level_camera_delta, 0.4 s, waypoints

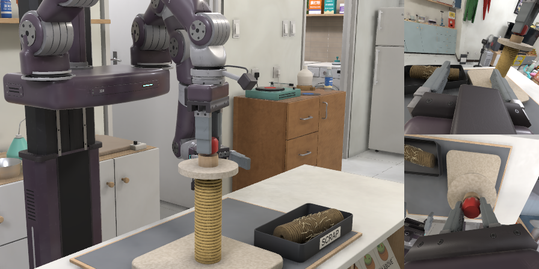R 14 234 1015, 1 100 0, -42 0 -91, 36. L 66 333 1225, 49 1 -87, -87 -1 -49, 90. Base. Camera 508, 0 20 98, 100 0 0

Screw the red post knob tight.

R500500500500500500510 L500500500 B500500500
